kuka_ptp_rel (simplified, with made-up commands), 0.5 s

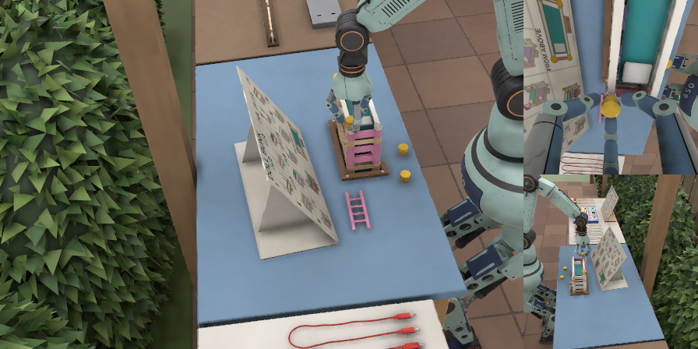R joints 11 -1 124 2 47 -167, 335 -65 185, 0 0 -100, -90 43 -1, 33, tips 0 -24 147, 21 12 146, -21 13 147. Torso joints 196. Base. Camera 548 1048 1164, 1 -70 -71, -99 8 -10

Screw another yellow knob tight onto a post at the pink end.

PTP_REL {A1 -0.03, A2 0.01, A3 -0.03, A4 -0.05, A5 0.03, A6 3.01}
GRIP(20.8)
SET_thumb({thumb_x 0.0, thumb_y 2.9, thumb_z 0.2})
SET_index({index_x -5.8, index_y -3.2, index_z 1.1})
SET_middle({middle_x 4.5, middle_y -3.3, middle_z 0.7})
